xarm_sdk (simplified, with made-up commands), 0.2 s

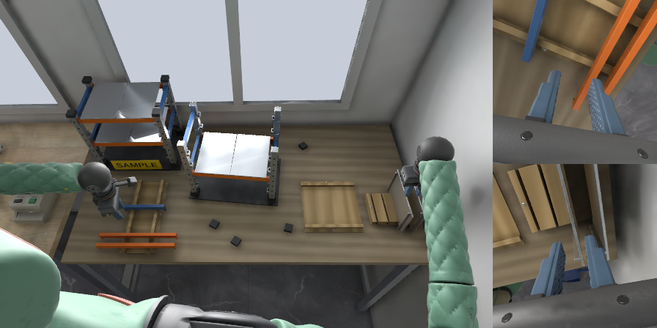R 650 -732 191, 1 -9 -100, 10 -99 9, 24. L 517 229 136, 0 0 -100, -96 -27 0, 32. Base. Camera 51 -285 1107, 58 9 -81, 11 -99 -3
right.set_servo_cartesian([650.4, -731.8, 190.8, 175.0, -0.1, 6.0])
right.set_gripper_position(184)
left.set_servo_cartesian([516.9, 229.4, 136.3, 180.0, -0.1, -74.2])
left.set_gripper_position(249)
base.move(0.0, 0.0, 0.0)

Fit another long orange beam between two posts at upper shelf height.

right.set_servo_cartesian([650.4, -731.5, 190.8, 174.9, 0.0, 6.1])
left.set_servo_cartesian([483.6, 242.2, 115.2, 180.0, 0.0, -81.9])
